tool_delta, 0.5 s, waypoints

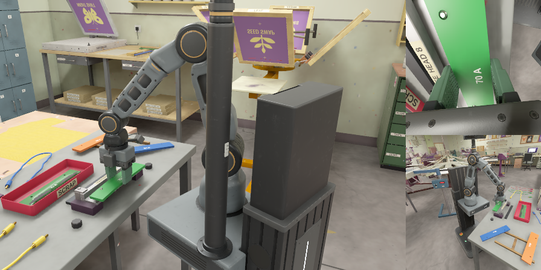R -257 524 948, 0 100 0, 92 0 -38, 46. Base. Camera 586, 0 37 93, 100 -1 0

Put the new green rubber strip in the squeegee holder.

R500500514500500500492 B500500500
